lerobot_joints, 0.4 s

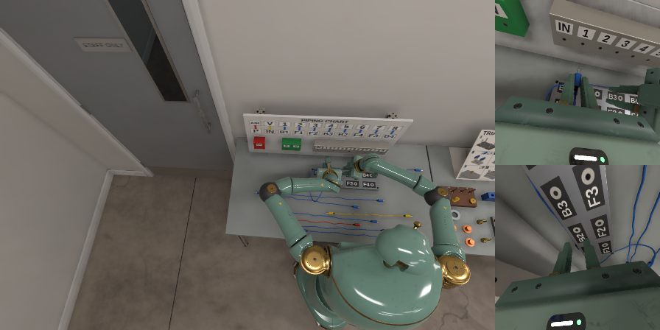R joints 86 13 -87 77 101 -75 5, 560 42 93, 17 37 -91, -98 19 -10, 23. L joints 100 40 -105 120 63 -88 -63, 556 150 160, 73 0 -68, -1 -100 -1, 13. Torso joints 321. Base. Camera -49 387 1520, 39 11 -91, 9 -99 -8
{"right_j1.pos": 86.4, "right_j2.pos": 12.5, "right_j3.pos": -87.3, "right_j4.pos": 76.7, "right_j5.pos": 101.0, "right_j6.pos": -75.3, "right_j7.pos": 4.8, "right_grip.pos": 21, "left_j1.pos": 100.4, "left_j2.pos": 40.3, "left_j3.pos": -104.7, "left_j4.pos": 119.8, "left_j5.pos": 62.6, "left_j6.pos": -88.0, "left_j7.pos": -62.6, "left_grip.pos": 12, "t1.pos": 321.2, "forward.pos": 0.0, "left.pos": 0.0, "turn_left.pos": 0.0}

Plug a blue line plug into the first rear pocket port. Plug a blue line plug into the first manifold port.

{"right_j1.pos": 93.0, "right_j2.pos": 19.5, "right_j3.pos": -95.1, "right_j4.pos": 83.3, "right_j5.pos": 104.4, "right_j6.pos": -88.9, "right_j7.pos": 4.0, "right_grip.pos": 21, "left_j1.pos": 99.3, "left_j2.pos": 37.8, "left_j3.pos": -104.0, "left_j4.pos": 111.0, "left_j5.pos": 61.1, "left_j6.pos": -81.6, "left_j7.pos": -69.0, "left_grip.pos": 0, "t1.pos": 322.4, "forward.pos": 0.0, "left.pos": 0.0, "turn_left.pos": 0.0}
